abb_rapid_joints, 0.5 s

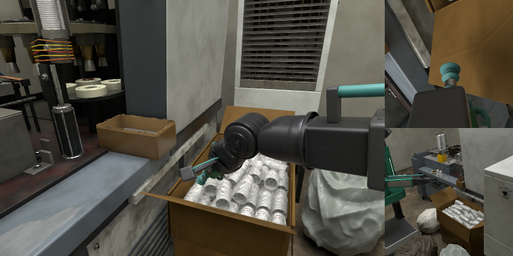R joints -70 79 50 50 -4 -41 87, 298 645 637, 26 56 -78, -17 -77 -61, 40. Torso joints 395. Camera -124 483 945, 86 37 -36, 38 -92 -2
MoveAbsJ [-69.8,79.4,50.5,50.5,-4.4,-41.1,87.0], vmax, fine, tool0;
g_MoveTo 40.0;
Set_torso [395.0];

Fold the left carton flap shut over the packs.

MoveAbsJ [-80.9,75.9,16.9,16.9,-26.3,-36.9,104.1], vmax, fine, tool0;
